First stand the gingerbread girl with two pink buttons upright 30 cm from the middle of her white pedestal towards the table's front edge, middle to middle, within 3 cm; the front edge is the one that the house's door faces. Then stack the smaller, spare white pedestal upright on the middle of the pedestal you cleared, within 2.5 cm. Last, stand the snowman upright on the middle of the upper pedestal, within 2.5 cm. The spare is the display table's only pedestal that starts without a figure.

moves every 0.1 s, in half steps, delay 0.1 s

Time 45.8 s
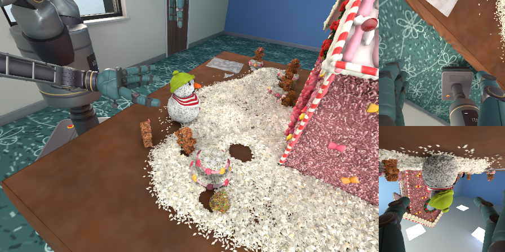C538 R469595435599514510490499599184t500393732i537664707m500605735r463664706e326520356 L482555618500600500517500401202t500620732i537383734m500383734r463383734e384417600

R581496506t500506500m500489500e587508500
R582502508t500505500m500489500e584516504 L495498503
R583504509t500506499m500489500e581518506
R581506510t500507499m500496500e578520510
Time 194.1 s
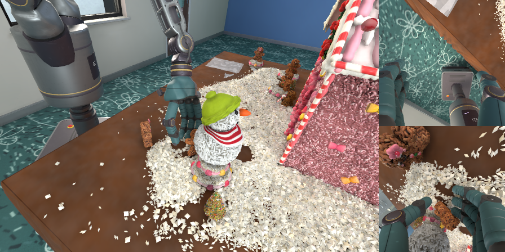C538 R499624389506588453555537575058t500455732i537542735m500542735r463541734e436454458 L482555618500600500517500401202t500620732i537383734m500383734r463383734e383417601

hold
hold
hold
Rr500501500
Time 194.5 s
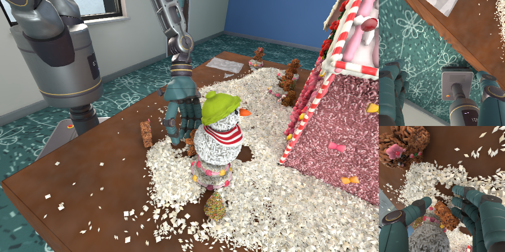C538 R499624389506588453555537575058t500455732i537542735m500542735r463541734e436454458 L482555618500600500517500401202t500620732i537383734m500383734r463383734e383417601

hold
hold
hold
hold
Rr500499501
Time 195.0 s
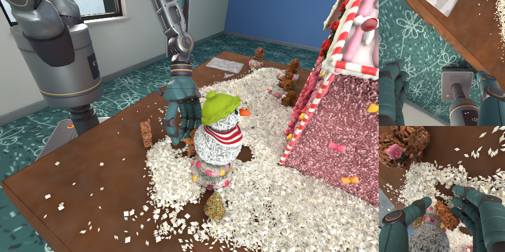C538 R499624389506588453555537575058t500455732i537542735m500542735r463542734e436454458 L482555618500600500517500401202t500620732i537383734m500383734r463383734e383417601

hold
hold
Rr500499500
hold
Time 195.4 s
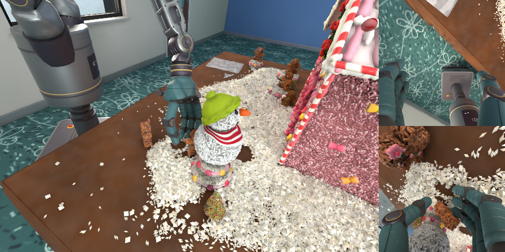C538 R499624389506588453555537575058t500455732i537542735m500542735r463542735e436454458 L482555618500600500517500401202t500620732i537383734m500383734r463383734e383417601

hold
Rr500499499
hold
hold
hold
